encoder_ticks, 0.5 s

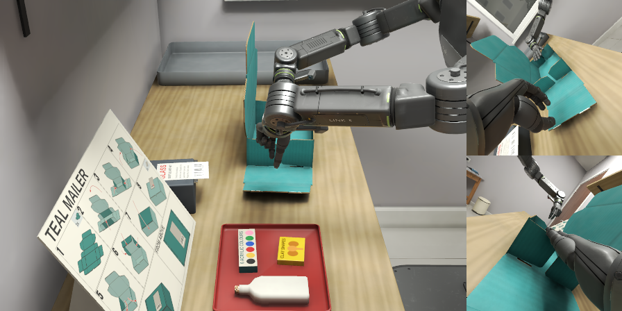R joints 47 46 -62 79 130 -56 -78, 508 -129 21, -5 48 -88, 17 87 47, 24, tips 46 87 62, 22 120 81, 3 128 88, -15 122 82, -34 103 71. L joints 83 59 -90 77 128 -66 -80, 548 284 115, 10 -8 -99, -8 99 -9, 20, tips 12 -23 105, 20 -56 105, 5 -55 105, -9 -34 55, -18 -32 50. Torso joints 680. Camera 569 1424 719, 5 -88 -46, -100 -5 -3
2586,2572,1339,2951,3527,1410,1160,24,46,87,62,22,120,81,3,128,88,-15,122,82,-34,103,71,2995,2719,1021,2928,3505,1301,1138,20,12,-23,105,20,-56,105,5,-55,105,-9,-34,55,-18,-32,50,680

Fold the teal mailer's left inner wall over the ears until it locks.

2585,2568,1333,2945,3522,1409,1162,27,47,84,66,22,120,82,3,129,85,-15,122,82,-35,100,73,3010,2707,1005,2821,3546,1205,1108,21,12,-22,104,19,-56,105,5,-56,105,-9,-34,55,-18,-32,49,679
